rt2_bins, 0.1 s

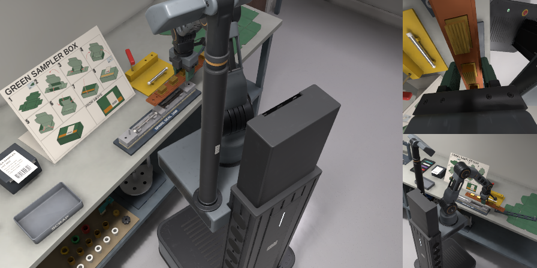R 411 -70 122, -1 1 -100, -96 -29 1, 44. Base. Camera -544 569 1168, 50 -38 -77, -59 -81 2

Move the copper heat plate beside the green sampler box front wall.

0 131 116 128 128 128 130 163 128 128 128
